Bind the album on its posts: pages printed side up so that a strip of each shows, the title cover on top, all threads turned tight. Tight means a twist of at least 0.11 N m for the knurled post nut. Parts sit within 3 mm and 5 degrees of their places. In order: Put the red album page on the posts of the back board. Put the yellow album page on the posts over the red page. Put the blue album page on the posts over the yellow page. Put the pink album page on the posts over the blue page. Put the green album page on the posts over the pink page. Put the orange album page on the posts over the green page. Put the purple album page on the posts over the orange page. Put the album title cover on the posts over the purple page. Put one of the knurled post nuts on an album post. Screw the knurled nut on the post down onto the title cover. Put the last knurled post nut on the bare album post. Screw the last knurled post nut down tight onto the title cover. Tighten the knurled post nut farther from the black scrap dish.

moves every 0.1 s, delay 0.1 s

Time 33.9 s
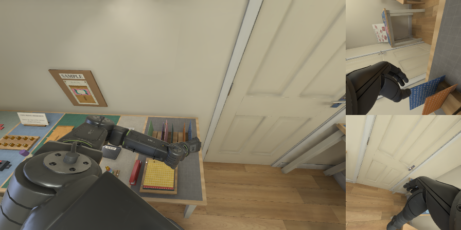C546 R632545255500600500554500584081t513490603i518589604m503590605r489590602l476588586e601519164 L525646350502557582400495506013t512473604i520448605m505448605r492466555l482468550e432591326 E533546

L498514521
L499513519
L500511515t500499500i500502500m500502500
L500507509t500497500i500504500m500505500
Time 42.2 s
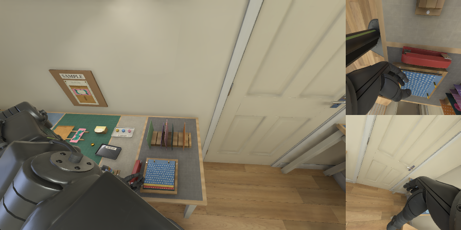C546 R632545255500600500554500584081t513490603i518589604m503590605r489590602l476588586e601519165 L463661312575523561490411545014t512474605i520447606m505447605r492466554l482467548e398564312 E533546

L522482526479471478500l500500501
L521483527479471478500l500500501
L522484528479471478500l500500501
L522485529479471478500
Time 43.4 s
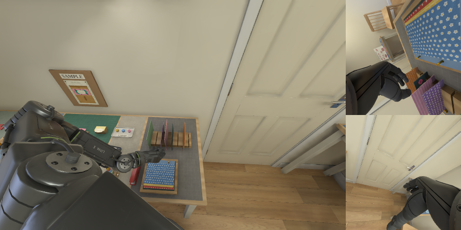C546 R632545255500600500554500584081t513490603i518589604m503590605r489590602l476588586e601519165 L482649341520544587405485529014t512474605i520447606m505447605r492466556l482467550e403568317 E533546

L515496525486480485500
L508497514
L503498505
hold
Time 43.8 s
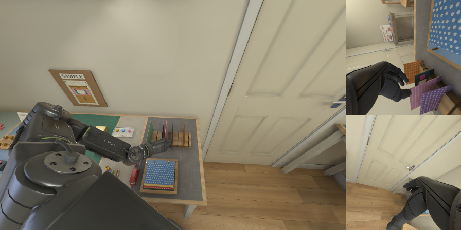C546 R632546255500600500554500584081t513490603i518589604m503590605r489590602l476588586e601519164 L487648350508557582400505506014t512474605i520447606m505447605r492466556l482467550e406571319 E533546

hold
hold
L499505507501504497500
L498510514501508494500
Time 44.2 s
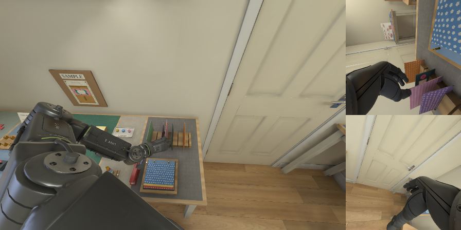C546 R632545255500600500554500584081t513490603i518589604m503590605r489590602l476588586e601519164 L487648351508557582400506505014t512474605i520447606m505447605r492466556l482467550e407571319 E533546

L498514519500509494500
L500515520
L501513518
L502510515500501500500t500497500i500504500m500503500
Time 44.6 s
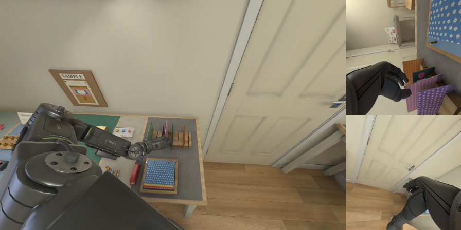C546 R632545255500600500554500584081t513490603i518589604m503590605r489590602l476588586e601519164 L488652356518556581402512513014t512474605i520447606m505447605r492466556l482467550e408572319 E533546

Lt500494500i500506500m500505500
Li500506500m500505500
L500501501t500495500i500506500m500506500
Lt500495500i500506500m500506500
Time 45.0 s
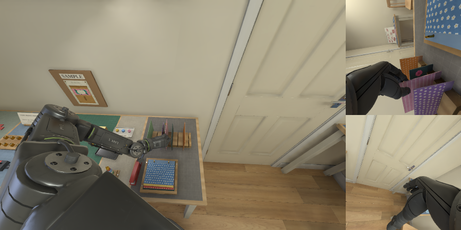C546 R632545255500600500554500584081t513490603i518589604m503590605r489590602l476588586e601519164 L488654360518556581402512513004t513469605i520453606m505452606r492466556l482467550e409574320 E533546

L499500500t500495500m500506500
L499497500t501492497i499506498m500504498
L498486499t503475487i496513494m499511493r500500498l500500499
L498473496t506461473i494520488m498518486l501500498
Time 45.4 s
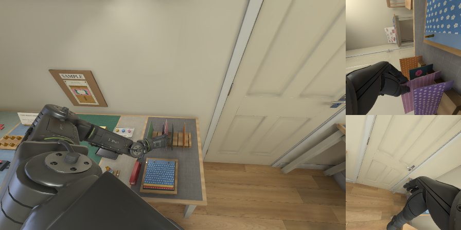C546 R632545255500600500554500584081t513490603i518589604m503590605r489590602l476588586e601519164 L488654360518556581402512513000t513467605i520456606m505456606r492466556l482467550e409574320 E533546

L497466483t507459469i494522486m498519485r500500497
L496465466t508460470i494524486m498520486l501500498
L495469447t508461471i494523487r500500498l500500498
L493474434502502501500m498521486r500500498
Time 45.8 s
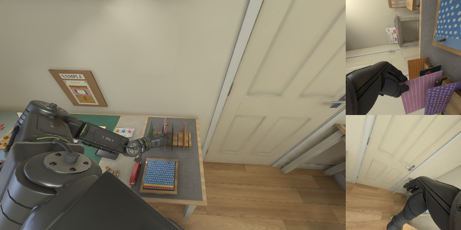C546 R632545255500600500554500584081t513490603i518589604m503590605r489590602l476588586e601519164 L487644354518556581402512513000t513464603i520456605m505456605r492466553l483467547e405569318 E533546

L490482432507508506500m498521485r500500498l500500498
L488490438513515511500
L486499452518521516500i493524486r500500498l500499498
L485505467521525519500
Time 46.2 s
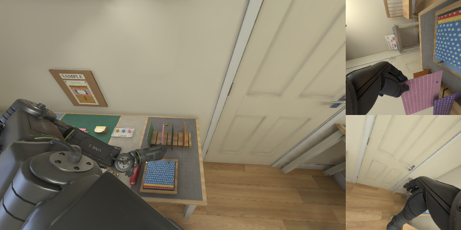C546 R632545255500600500554500584081t513490603i518589604m503590605r489590602l476588586e601519165 L485639335521551583403503523000t513464603i520456606m505456605r492466551l482467545e400564314 E533546

L484509477522526520500
L484511483522527520500r500499498l500499499
L484512485522527520500
L485512486522527521500
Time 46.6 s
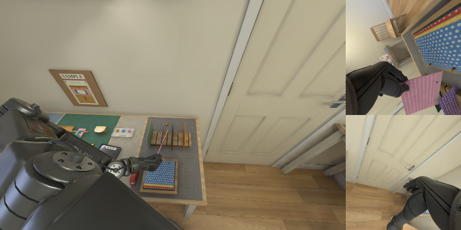C546 R632545255500600500554500584081t513490603i518589604m503590605r489590602l476588586e601519165 L481641327535538586414476546000t513464603i520456606m505456605r492466549l482465544e398562312 E533546

L485512486523527521500
L484512487523527521500
L484512487522527521500t507462472r500499499l500500499
L484511487522527521500
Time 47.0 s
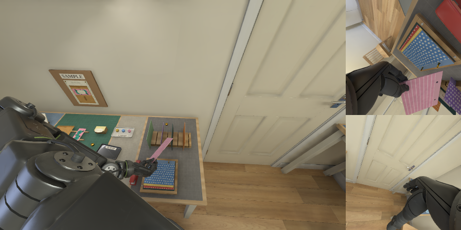C546 R632545255500600500554500584081t513490603i518589604m503590605r489590602l476588586e601519165 L477645323552527581439446558000t513464603i520456606m505456605r492466548l482465543e396560311 E533546

L485511487522527521500
L485510487522527521500
L485510487522527521500
L486510488522527520500
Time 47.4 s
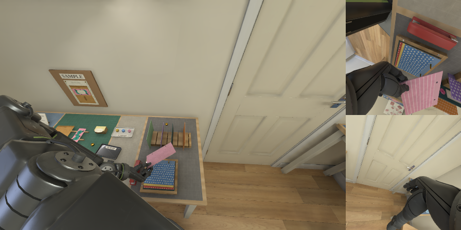C546 R632545255500600500554500584081t513490603i518589604m503590605r489590602l476588586e601519165 L472648319568523569471422555000t513464603i520456606m505456605r492465547l482465542e396558310 E533546

L486513488522527520500
L487516489522526519500
L489522491517521516500
L492525493512514511500
